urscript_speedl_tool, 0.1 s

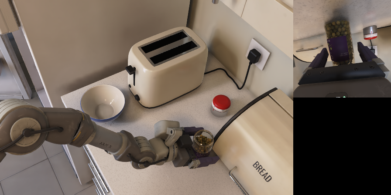R 197 827 460, 89 34 30, -32 0 95, 94. Camera 1808, 2 79 61, 100 -2 0

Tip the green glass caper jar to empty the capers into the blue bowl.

speedl(in_tool([0.000, 0.000, 0.000, 0.00, 0.00, 0.00]), a=5)
rq_move(0)
